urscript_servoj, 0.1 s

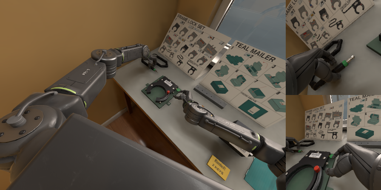R joints 52 39 -88 114 -5 -60 144, 510 -23 848, 34 68 -65, 89 -46 -2, 21, tips 13 16 105, 13 62 105, 6 36 62, -8 34 56, -18 33 50. L joints 74 22 -97 35 101 -34 -15, 713 216 809, 0 0 -100, -92 38 0, 31, tips 12 -17 104, 19 -61 105, 5 -61 105, -8 -34 56, -18 -33 50. Torso joints 711. Base. Camera 118 28 1367, 49 22 -84, 40 -91 0
servoj([0.9018, 0.6782, -1.5440, 1.9952, -0.0815, -1.0473, 2.5116]) # right
rq_move(189) # right
set_thumb([0.013, 0.016, 0.105]) # right
set_index([0.013, 0.062, 0.105]) # right
set_middle([0.006, 0.036, 0.062]) # right
set_ring([-0.008, 0.034, 0.056]) # right
set_little([-0.018, 0.033, 0.050]) # right
servoj([1.2857, 0.3895, -1.6862, 0.6149, 1.7685, -0.5926, -0.2694]) # left
rq_move(156) # left
set_thumb([0.012, -0.017, 0.104]) # left
set_index([0.019, -0.061, 0.105]) # left
set_middle([0.005, -0.061, 0.105]) # left
set_ring([-0.008, -0.034, 0.056]) # left
set_little([-0.018, -0.033, 0.050]) # left
set_torso([0.711])
set_base([0.000, 0.000, 0.0000])

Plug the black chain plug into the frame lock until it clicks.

rq_move(188) # right
set_index([0.013, 0.063, 0.105]) # right
servoj([1.2593, 0.3606, -1.6792, 0.5829, 1.7656, -0.5738, -0.2779]) # left
set_thumb([0.012, -0.017, 0.105]) # left
set_middle([0.005, -0.061, 0.106]) # left
set_ring([-0.008, -0.034, 0.055]) # left
set_base([0.000, 0.000, 0.0005])
